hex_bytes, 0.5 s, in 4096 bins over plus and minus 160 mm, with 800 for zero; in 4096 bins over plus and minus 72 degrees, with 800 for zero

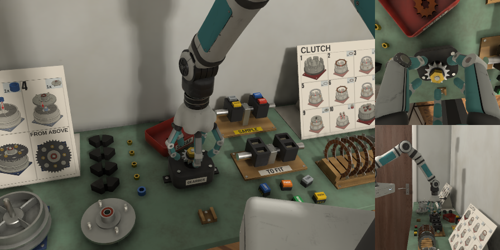R 38 567 632, 0 100 0, 69 0 -72, 76, tips 0 -46 147, 44 -15 146, 29 36 146, -27 38 147, -44 -14 147. Base. Camera 664, 2 61 79, 100 -4 0

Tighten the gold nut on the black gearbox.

7F980477680080080085F8008008007EC8068037F57F18038157EC80380F807803800800800
